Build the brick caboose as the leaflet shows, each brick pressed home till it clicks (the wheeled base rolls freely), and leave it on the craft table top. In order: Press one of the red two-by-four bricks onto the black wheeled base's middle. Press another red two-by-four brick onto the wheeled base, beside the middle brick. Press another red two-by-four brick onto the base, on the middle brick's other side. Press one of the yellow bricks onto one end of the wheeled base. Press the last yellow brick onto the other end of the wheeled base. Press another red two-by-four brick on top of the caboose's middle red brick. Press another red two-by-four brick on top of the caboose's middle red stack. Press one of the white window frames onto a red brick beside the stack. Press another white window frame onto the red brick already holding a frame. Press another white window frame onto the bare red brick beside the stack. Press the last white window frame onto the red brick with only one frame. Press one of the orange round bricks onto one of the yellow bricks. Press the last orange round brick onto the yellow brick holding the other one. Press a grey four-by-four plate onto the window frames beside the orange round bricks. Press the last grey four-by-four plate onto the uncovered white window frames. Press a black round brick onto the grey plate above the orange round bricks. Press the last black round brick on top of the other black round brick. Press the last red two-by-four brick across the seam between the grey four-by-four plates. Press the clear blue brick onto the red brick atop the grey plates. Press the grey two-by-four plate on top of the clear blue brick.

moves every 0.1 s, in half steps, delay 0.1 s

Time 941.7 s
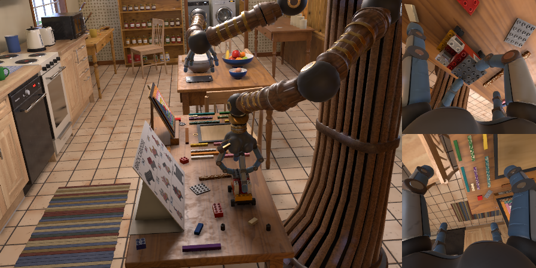C523 R495630809500600500417500444195t500390679i609500679m500609679r391500679e496577706 L529684582502600501400502496049t500534663i627500672m500465664r379500675e575571498

Lt500505507i507500495m500494508r491500494
Lt500508512i512500492m500493510r486500491
Lt500508510i510500493m500494509r481500487
L503502498t500510509i513500490r484500489
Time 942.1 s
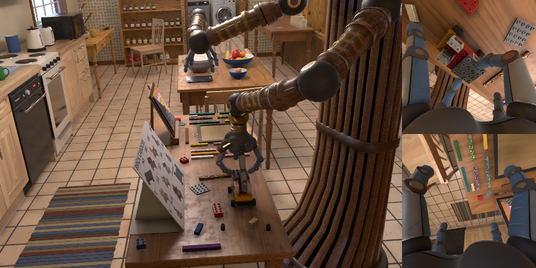C523 R495630809500600500417500444195t500390679i609500679m500609679r391500679e496577706 L529683582502600501400502496056t500535668i630500670m500459672r372500671e575570498

L503508498500500497500t500512506r489500491
Li506500494r494500495
Lt500512504i505500496r496500497
Lt500501501i504500496
